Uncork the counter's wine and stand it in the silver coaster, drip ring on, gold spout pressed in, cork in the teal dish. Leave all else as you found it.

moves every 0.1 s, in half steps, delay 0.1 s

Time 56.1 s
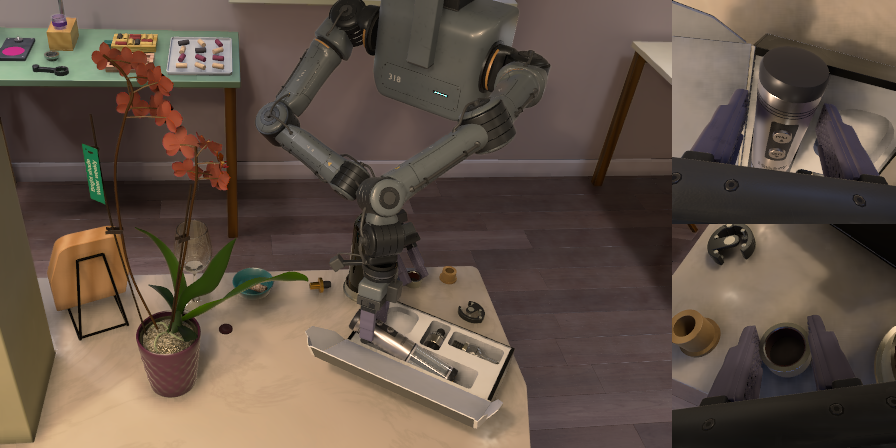C537 R569784570545557431417500445041e479742669 L539769513499599488544512589060e590680572

L532474488510502522500
L533482486510502524500
L531490486509502521500
L526496489506502516500
L514500494504502509500
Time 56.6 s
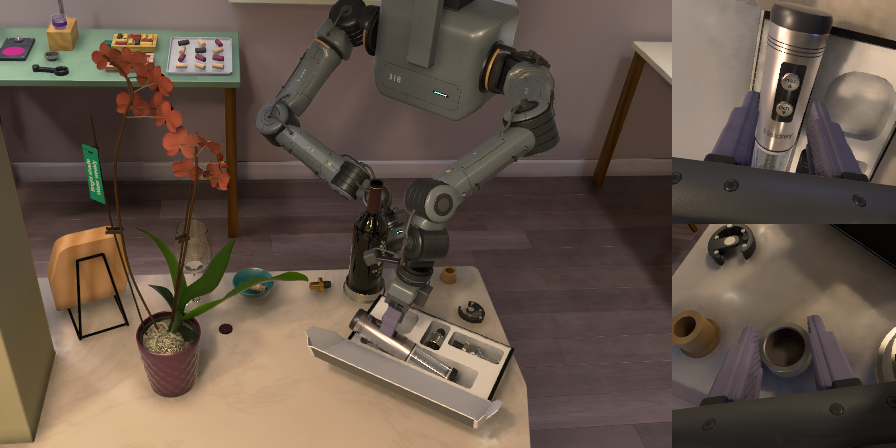C537 R569784570545557431417500445041e479742669 L548763510479598496543513589035e611676566

hold
L500500500
hold
hold
hold
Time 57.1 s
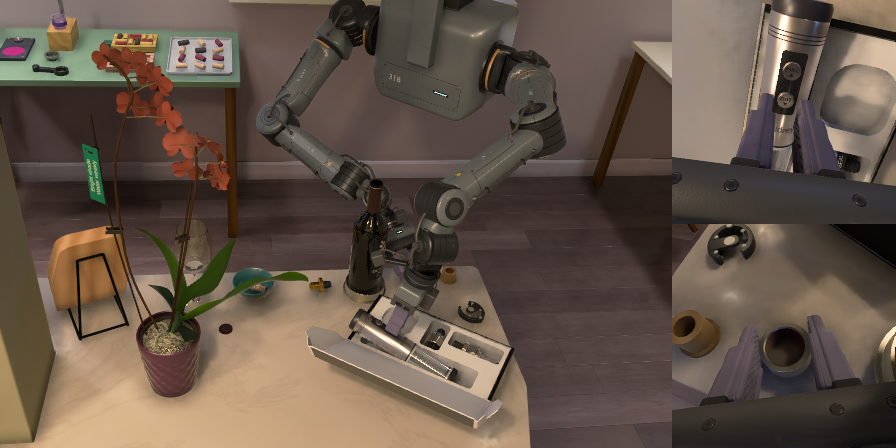C537 R569784570545557431416500445041e479742669 L549763509477597497544513589020e615677565

R500482500 L498504499
R498462499500502500500 L498508499
R494438500502504501500 L498510499502500501500
R491422502502504501500 L498510499
R489408501500506500500 L496508499
